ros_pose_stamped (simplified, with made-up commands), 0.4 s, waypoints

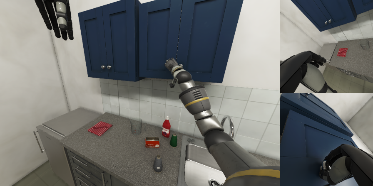R 639 -565 1503, 65 -76 -1, 59 49 64, 13, tips 12 28 103, 17 56 105, 3 50 104, -10 49 102, -24 50 92. L 430 -23 1601, 0 0 -100, -100 0 0, 81, tips 13 10 103, 18 -89 104, 3 -89 105, -11 -90 102, -24 -88 86. Camera 120 -45 1538, 83 -46 -31, -48 -88 0
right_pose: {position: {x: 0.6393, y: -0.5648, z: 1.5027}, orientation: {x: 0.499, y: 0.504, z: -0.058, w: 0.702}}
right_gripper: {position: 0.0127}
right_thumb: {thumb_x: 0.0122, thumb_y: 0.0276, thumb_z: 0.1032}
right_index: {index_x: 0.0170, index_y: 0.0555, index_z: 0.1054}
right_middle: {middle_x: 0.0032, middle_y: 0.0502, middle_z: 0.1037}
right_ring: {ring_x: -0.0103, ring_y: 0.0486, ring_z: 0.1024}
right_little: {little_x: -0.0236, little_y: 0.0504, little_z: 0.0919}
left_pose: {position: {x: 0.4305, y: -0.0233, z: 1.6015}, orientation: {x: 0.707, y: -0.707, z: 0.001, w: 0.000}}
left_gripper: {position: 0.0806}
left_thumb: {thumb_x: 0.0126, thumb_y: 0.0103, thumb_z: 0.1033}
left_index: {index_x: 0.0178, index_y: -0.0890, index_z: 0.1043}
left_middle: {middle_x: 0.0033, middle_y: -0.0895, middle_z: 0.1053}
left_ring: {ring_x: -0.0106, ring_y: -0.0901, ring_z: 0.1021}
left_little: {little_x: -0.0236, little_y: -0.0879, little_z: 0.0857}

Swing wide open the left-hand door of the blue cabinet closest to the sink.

right_pose: {position: {x: 0.6330, y: -0.5497, z: 1.5038}, orientation: {x: 0.513, y: 0.486, z: -0.084, w: 0.702}}
right_gripper: {position: 0.0000}
right_thumb: {thumb_x: 0.0153, thumb_y: 0.0476, thumb_z: 0.0962}
right_index: {index_x: 0.0165, index_y: 0.0387, index_z: 0.0996}
right_middle: {middle_x: 0.0035, middle_y: 0.0475, middle_z: 0.1023}
right_ring: {ring_x: -0.0104, ring_y: 0.0485, ring_z: 0.1024}
right_little: {little_x: -0.0235, little_y: 0.0504, little_z: 0.0919}
left_pose: {position: {x: 0.4311, y: -0.0233, z: 1.6013}, orientation: {x: 0.707, y: -0.707, z: 0.001, w: 0.000}}
